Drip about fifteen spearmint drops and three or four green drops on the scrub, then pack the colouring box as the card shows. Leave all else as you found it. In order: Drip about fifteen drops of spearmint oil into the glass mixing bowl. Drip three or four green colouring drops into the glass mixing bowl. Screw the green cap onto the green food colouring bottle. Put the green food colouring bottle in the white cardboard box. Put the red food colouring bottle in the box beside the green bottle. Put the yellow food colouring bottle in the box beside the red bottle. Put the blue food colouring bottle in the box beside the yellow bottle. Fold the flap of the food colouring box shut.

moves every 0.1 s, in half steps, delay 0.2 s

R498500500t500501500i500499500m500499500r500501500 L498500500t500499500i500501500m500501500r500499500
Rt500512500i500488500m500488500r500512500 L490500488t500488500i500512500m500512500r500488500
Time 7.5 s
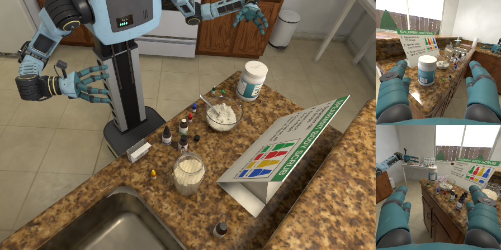C553 R440641394597507522523493403112t519434631i519566631m481566631r481434631e354660447 L578636494483507402402488516112t519566631i519434631m481434631r481566631e518662558

L477504468502500498500
Rt500511500i500489500m500489500r500511500 L455508436509500497500t500489500i500511500m500511500r500489500
Rt500510499i500490499m500490499r500510499 L432514402513502496500t500489500i500511500m500511500r500489500
Rt500511500i500490500m500490500r500510500 L416514379517504493500t500489500i500511500m500511500r500489500
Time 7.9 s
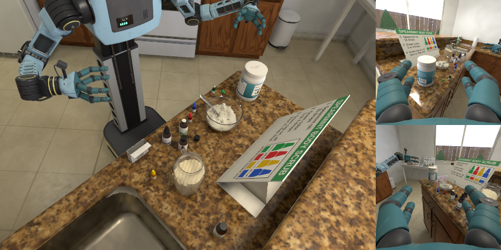C553 R440641395597507522523493403093t519446631i519555632m481555632r481445632e354660447 L575637490483509402402488516093t519554631i519445631m481445631r481555631e516663558

Rt500511500i500489500m500489500r500511500 L406514366522504491500t500489500i500511500m500511500r500489500
Rt500512500i500489500m500489500r500511500 L401512359526504490500t500489500i500511500m500511500r500489500
Rt500512500i500489500m500489500r500511500 L399508356528504490500t500489500i500511500m500511500r500489500
Rt500510500i500489500m500489500r500511500 L399504356530506489500t500490500i500511500m500511500r500489500
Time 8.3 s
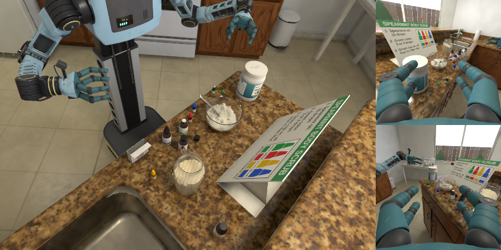C553 R440641394597507522523493403072t519457631i519545631m481545631r481455631e354660447 L564640473482519404402490517072t519543631i519455631m481455631r481545631e514665557

Rt500505500i500495500m500495500r500505500 L399502356530506487500t500495500i500509500m500509500r500491500
Rt500503500i500495500m500495500r500505500 L397502358532508487500t500496500i500505500m500505500r500495500
Rt500503499i500495499m500495499r500505499 L399506358532506487500i500502499m500502499r500498499e621444428
Rt500511498i500484497m500484497r500516497 L401516361533506485500t500492498i500509498m500509498r500491498e611456390
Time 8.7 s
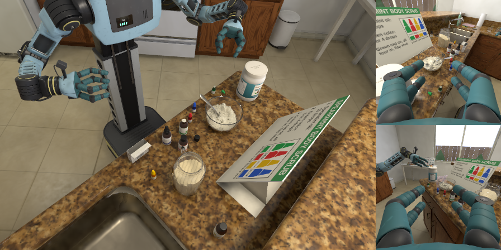C553 R440641394597507522523493403051t519468631i519535631m481535631r481465631e354660447 L548641449480536409402493518050t519533631i519466632m481466632r481534632e522661556

Rt500505499i500493499m500493499r500507499 L404526363533506485500t500499500i500502500m500502500r500499500e582478355
Rt500498500i500501500m500501500r500499500 L406540366531506485500t500501500
Rt500494501i500506501m500506501r500494501 L406552368528506486500
L407566370526506488500i500498500m500498500
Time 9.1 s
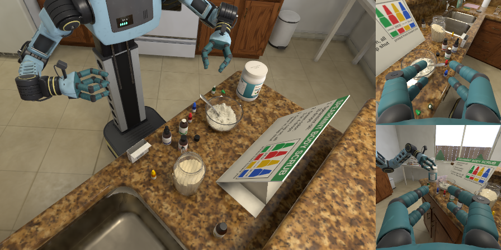C553 R440641394597507522523493403036t519474630i519526630m481526630r481474630e354660447 L531645424480555419402496522042t519529631i519471631m481471631r481530631e541655534

L409574374524506488500
L417576386522506489500
L429574400516504490500
L446562421511502494500
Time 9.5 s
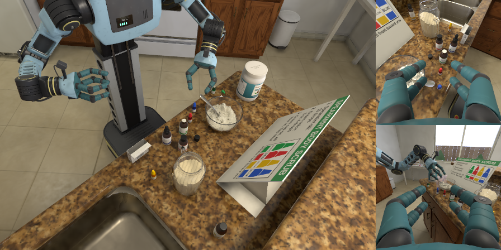C553 R440641394597507522523493403045t519469631i519530631m481530631r481470631e354660447 L519655406481566427403498524046t519531631i519469631m481469631r481531631e541656515

L465550442
L481534465
L493520483
R501498504 L497510495
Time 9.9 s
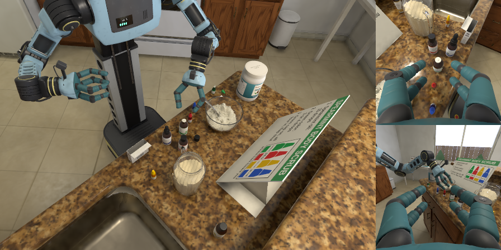C553 R439641394597507522523493403045t519469631i519531631m481531631r481469631e354660447 L511665393482571432403500526046t519531631i519469631m481469631r481531631e535657500

hold
hold
hold
hold
